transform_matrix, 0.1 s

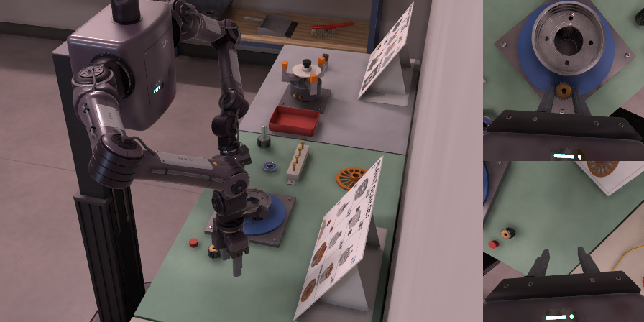R 423 -280 134, 0 0 -100, 71 -71 0, 56. L 300 125 45, 25 -23 -94, -69 -73 0, 34. Base. Camera 829 -1369 1289, -26 77 -58, 95 31 -2
right matrix: 0.709 0.705 -0.001 0.423 0.705 -0.709 -0.001 -0.280 -0.001 0.000 -1.000 0.134; gripper: 0.056
left matrix: 0.683 -0.688 0.247 0.300 -0.647 -0.726 -0.233 0.125 0.340 0.000 -0.941 0.045; gripper: 0.034
base: 0.000 0.000 0.000

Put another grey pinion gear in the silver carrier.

right matrix: 0.709 0.705 -0.001 0.423 0.705 -0.709 -0.001 -0.280 -0.001 0.001 -1.000 0.135
left matrix: 0.683 -0.688 0.247 0.306 -0.647 -0.726 -0.234 0.119 0.341 0.000 -0.940 0.041; gripper: 0.024
